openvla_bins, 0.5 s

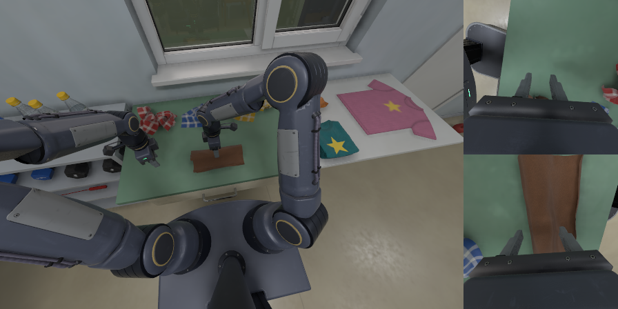R -76 -31 730, 1 50 87, 17 85 -49, 73. L -313 22 631, 0 50 87, -42 -79 45, 36. Base. Head -10 60. Camera 1432, 0 -50 -87

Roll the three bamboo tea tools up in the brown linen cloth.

124 140 146 128 128 128 169 128 128 128 128 128 128 83 128 128 128 128 128
